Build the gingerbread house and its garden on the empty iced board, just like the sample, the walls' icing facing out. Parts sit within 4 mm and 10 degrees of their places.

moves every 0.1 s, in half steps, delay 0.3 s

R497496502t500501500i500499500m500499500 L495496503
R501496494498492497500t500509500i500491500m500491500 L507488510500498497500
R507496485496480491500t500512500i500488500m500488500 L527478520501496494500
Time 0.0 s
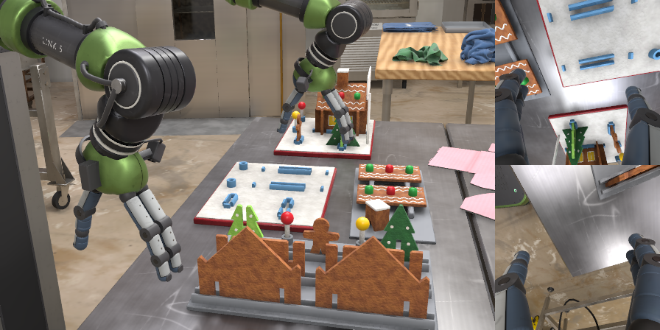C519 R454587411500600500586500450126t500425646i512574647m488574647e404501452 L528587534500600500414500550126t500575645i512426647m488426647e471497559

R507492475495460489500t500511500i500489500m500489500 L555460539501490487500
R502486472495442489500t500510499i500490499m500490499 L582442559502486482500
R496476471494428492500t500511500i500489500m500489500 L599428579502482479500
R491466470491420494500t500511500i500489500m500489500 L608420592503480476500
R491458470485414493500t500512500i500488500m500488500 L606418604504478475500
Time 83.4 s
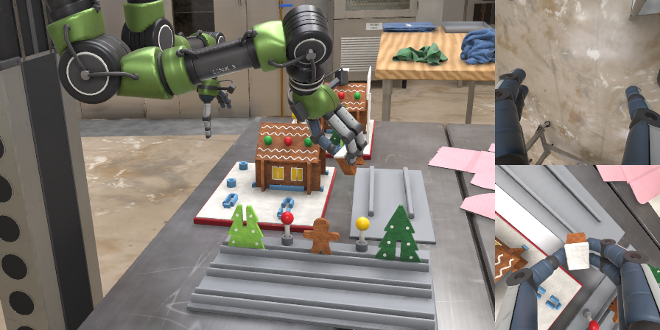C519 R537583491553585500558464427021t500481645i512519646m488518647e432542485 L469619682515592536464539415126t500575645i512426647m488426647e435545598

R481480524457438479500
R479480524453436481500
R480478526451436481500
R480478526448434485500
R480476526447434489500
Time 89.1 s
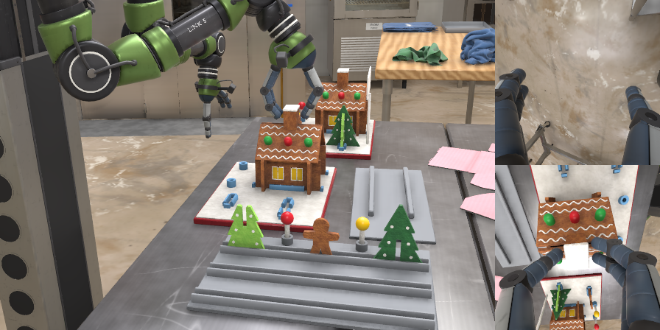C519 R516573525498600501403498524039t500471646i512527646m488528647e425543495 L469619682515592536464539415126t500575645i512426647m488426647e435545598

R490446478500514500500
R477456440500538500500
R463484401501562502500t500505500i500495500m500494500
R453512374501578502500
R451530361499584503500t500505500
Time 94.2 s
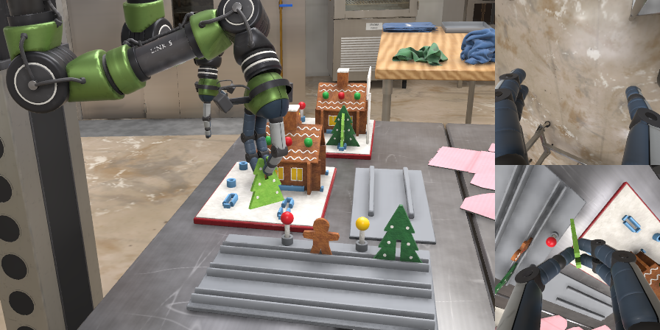C519 R502582473496600503441495581001t500490645i512508647m488508646e410545487 L469619682515592536464539415126t500575645i512426647m488426647e435545598

R527518552503432497500
R518514540503448497500
R511510526501466497500
hold
hold
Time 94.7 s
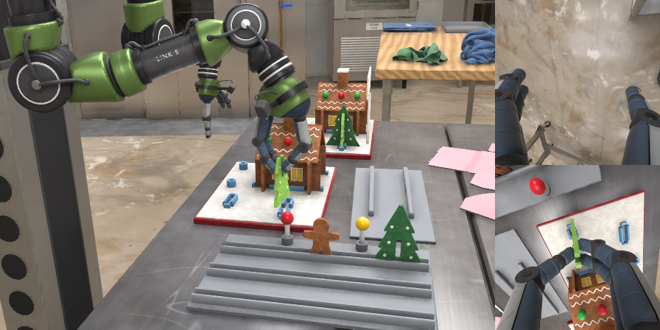C519 R509586486494600501407494535001t500490645i512508647m488508646e411545487 L469619682515592536464539415126t500575645i512426647m488426647e435545598

hold
hold
R497506499501502504500
R497514499503502508500
R499520498503502508500
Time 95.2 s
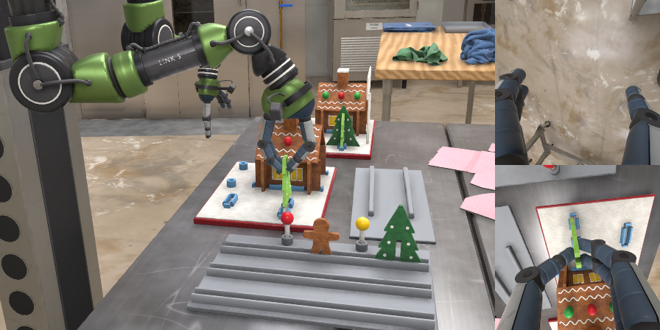C519 R510587488495600501403495525001t500490645i512508647m488508646e411545487 L469619682515592536464539415126t500575645i512426647m488426647e435545598

R499520498
R497520499
R496518499
R496512499
hold
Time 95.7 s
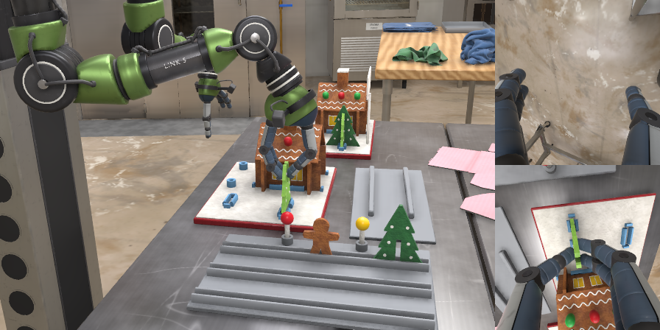C519 R510591488491600502404491526001t500490645i512508647m488508646e413545487 L470619682515592536464539415126t500575645i512426647m488426647e435545598

hold
R497500499
hold
hold
Rt500504498i500495498m500496498
R497498499t500499500i500499500m500499500
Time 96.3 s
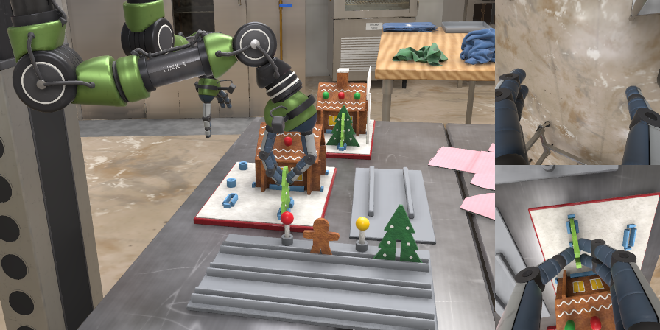C519 R510593488491600502404491526001t500490645i512508647m488508646e412545487 L469619682515592536464539415126t500575645i512426647m488426647e435545598

Rt500499500i500502500m500502500
Rt500498500i500503500m500503500
Rt500497500i500504500m500504500
R497494499t500500499i500500499m500500499
R497472499t500492500i500509500m500508500
R501446496500502500500i500509500m500508500
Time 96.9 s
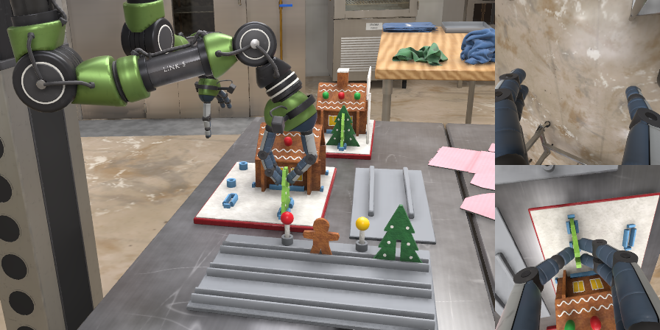C519 R510593488491600502404491526006t500487645i512510647m488511646e412545487 L469619682515592536464539415126t500575645i512426647m488426647e435545598

R514430478500510500500t500493501
R531430455501522502500
R555450421501536502500m500502500
R573472396501548502500
R586486378501556502500
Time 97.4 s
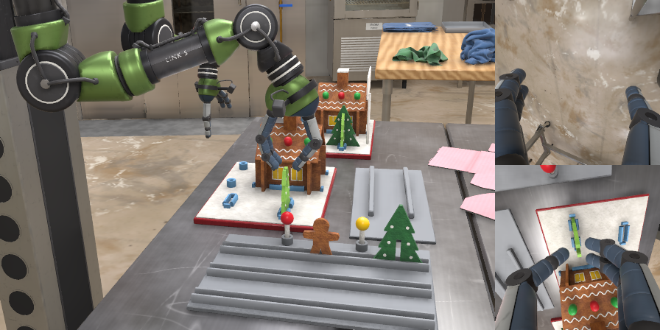C519 R512583485491600503405491531022t500480645i512519647m488519646e417545487 L469619682515592536464539415126t500575645i512426647m488426647e435545598

R589492373501560502500
R590494371501560502500
R588494371500560500500
R584496377500556500500
R577498388500552500500
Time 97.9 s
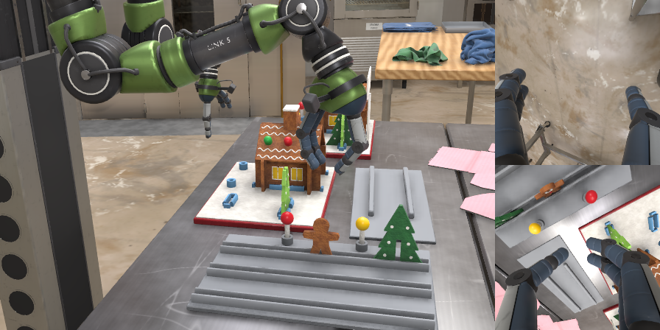C519 R531579461491599508425488565023t500479645i512520647m488520646e439539482 L470619682515592536464539415126t500575645i512426647m488426647e435545598

R560502411498540501500
R543504436497530499500
R521504465
R507502485499508498500
hold
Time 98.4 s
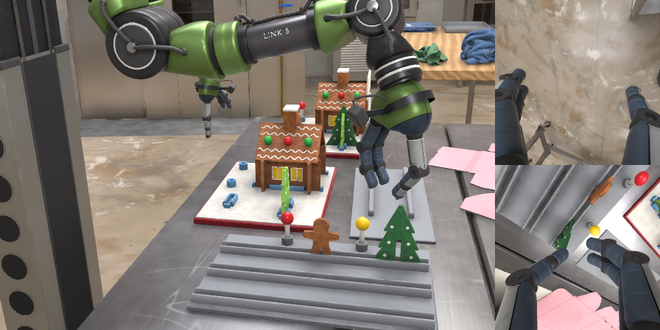C519 R547579439493599511452487587023t500479645i512520647m488520646e459528472 L470619682515592536464539415126t500575645i512426647m488426647e435545598

hold
hold
hold
hold
hold
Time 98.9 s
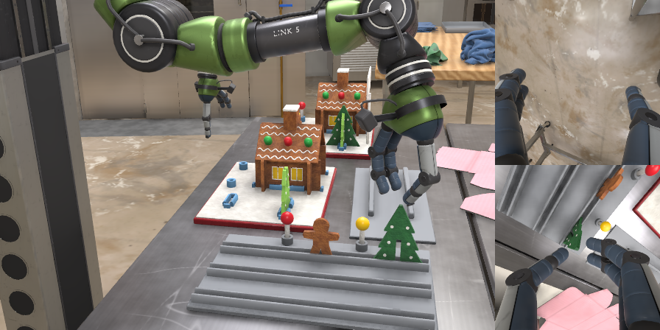C519 R548579438494599511455487588023t500479645i512520647m488520646e460527471 L469619682515592536464539415126t500575645i512426647m488426647e435545598

R498500501
hold
hold
R498498501
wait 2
R498516501t500505500i500495500m500496500
R498532501
R498540501t500505500i500495500m500496500
R498534501t500505500i500494500m500496500
R497522499t500505500i500495500m500496500
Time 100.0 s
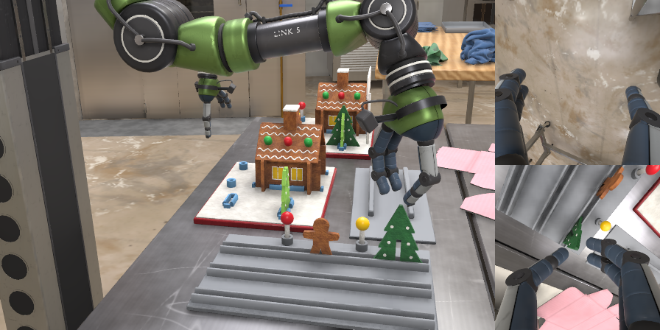C519 R548581438494599511455487588020t500481645i512518647m488518646e460527471 L469619682515592536464539415126t500575645i512426647m488426647e435545598

Rt500505500i500494500m500496500
Rt500505500i500494500m500496500
Rt500505500i500494500m500496500
Rt500505500i500495500m500496500
Rt500504500m500495500
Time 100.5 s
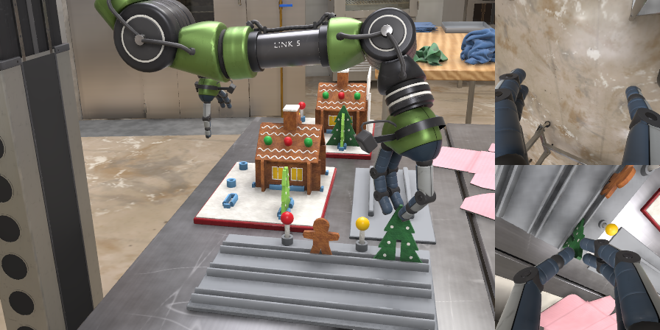C519 R548587438494599511455487588006t500489645i512510647m488513646e460527471 L469619682515592536464539415126t500575645i512426647m488426647e435545598

Rt500502499i500498499m500499499
Rt500505497i500496498m500496498
Rt500509495i500493496m500493496
Rt500509495i500493496m500491496
hold
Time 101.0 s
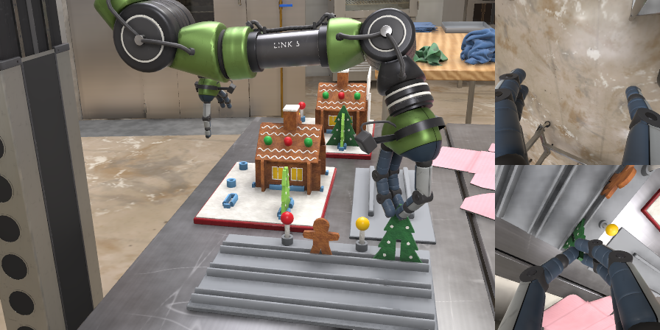C519 R548587438494599511455487588000t500493646i512505647m488510647e460527471 L469619682515592536464539415126t500575645i512426647m488426647e435545598

hold
R498474501i500495498
R495446504
R479416524
R459406551
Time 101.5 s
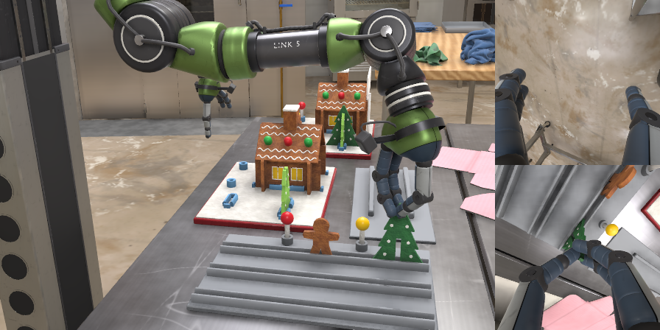C519 R548586438494599511455487588000t500495644i512502645m488510646e460527471 L469619682515592536464539415126t500575645i512426647m488426647e435545598

R437418580
R421438600500500500500
R410458612
R408466617
R408470617
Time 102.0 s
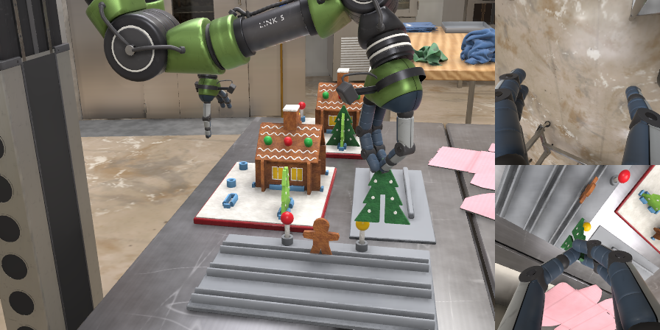C519 R539569449495599511455488588000t500495644i512502645m488510646e452533477 L469619682515592536464539415126t500575645i512426647m488426647e435545598

R408472617
R409474615
R413480607
R429488587
R447498566
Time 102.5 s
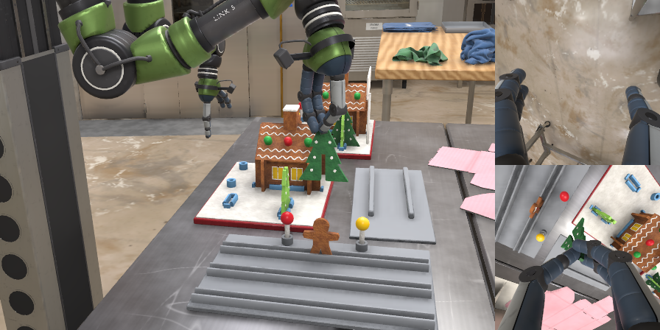C519 R520563474495599510455489588000t500495644i512502645m488510646e436541486 L469619682515592536464539415126t500575645i512426647m488426647e435545598

R470502536
hold
hold
R496500499
hold
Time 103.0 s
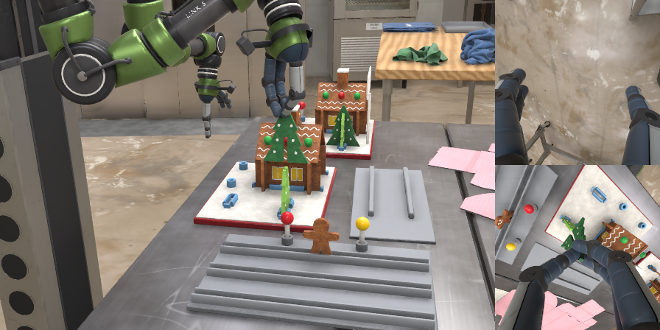C519 R510562487495599510455488588000t500495644i512502645m488510646e428543489 L469619682515592536464539415126t500575645i512426647m488426647e435545598

Rt500507497m500491496
hold
R497500499
R499506496504498501500
R500514494510494499500
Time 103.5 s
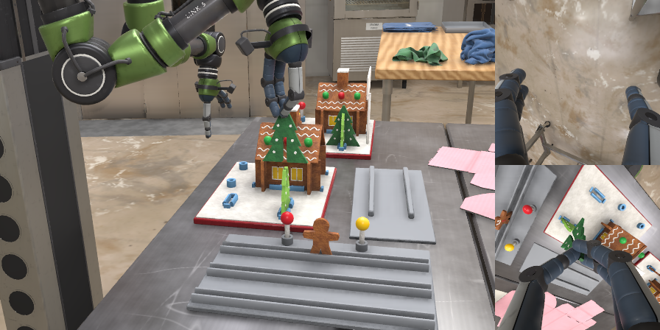C519 R509562487495599511455488588000t500495644i512502645m488509646e427543489 L469619682515592536464539415126t500575645i512426647m488426647e435545598

R500518494510494499500
R499520496508496499500
R497520497
R497524499
R497530499
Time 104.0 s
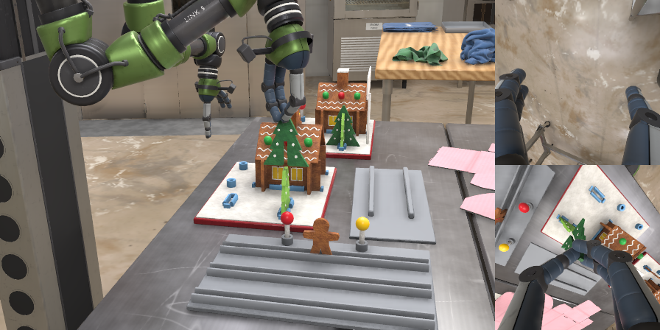C519 R510565487494599516452483586000t500495644i512502645m488509646e426543488 L469619682515592536464539415126t500575645i512426647m488426647e435545598

R497536499
R497538499
R497540499
R497540499
R497542499
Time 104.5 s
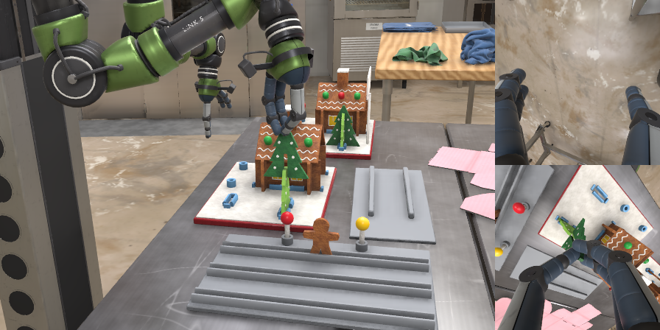C519 R510571487494598516452483586000t500495644i512502645m488509646e424544488 L469619682515592536464539415126t500575645i512426647m488426647e435545598

R497542499
R497540499
R497536499
R497530499
R497526499
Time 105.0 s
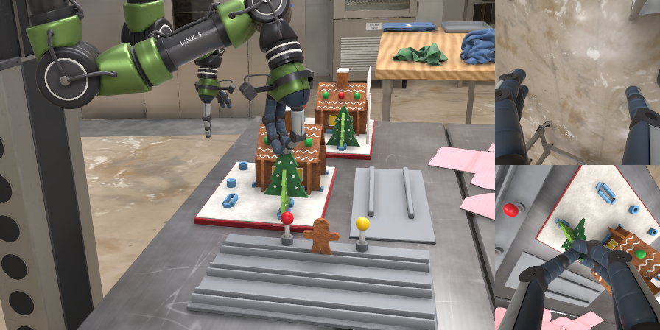C519 R510580487494598516452483586000t500495644i512502645m488509646e421544488 L469619682515592536464539415126t500575645i512426647m488426647e435545598

R497520499
R497514499
hold
Rt500506498m500490496
hold
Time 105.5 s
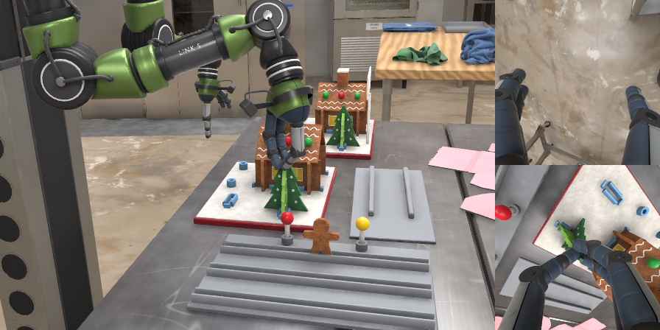C519 R510586487494598516452483586000t500495644i512502645m488509646e420544488 L469619682515592536464539415126t500575645i512426647m488426647e435545598

hold
hold
Rt500503499i500497499m500495498
Rt500499500i500499500m500499500
Rt500498500i500501500m500501500
Rt500497500i500503500m500502500
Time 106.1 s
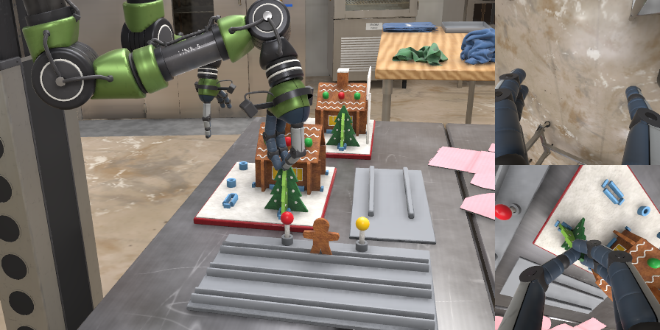C519 R510586487494599516452483586000t500495644i512502645m488510646e420544488 L469619682515592536464539415126t500575645i512426647m488426647e435545598

Rt500495500i500504499m500503499
Rt500489501i500510500m500507499
Rt500486503i500510501m500509500
Rt500485504i500509502m500505501
Rt500485504i500505501m500500501
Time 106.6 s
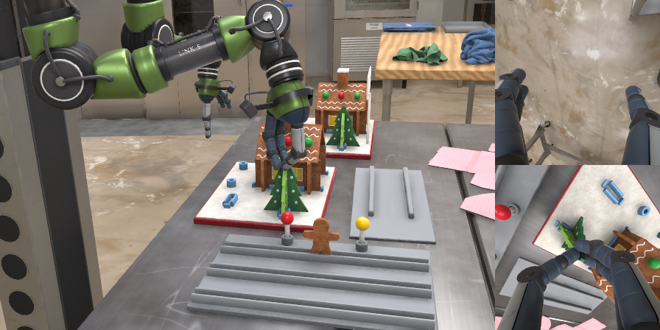C519 R510586487494599516452483586000t500493642i512507645m488514646e420544488 L469619682515592536464539415126t500575645i512426647m488426647e435545598

Rt500494502m500497501
R497486499t500498500i500505500m500501500
R497462499t500501499
R501448485497506499500
R509448459496520499500
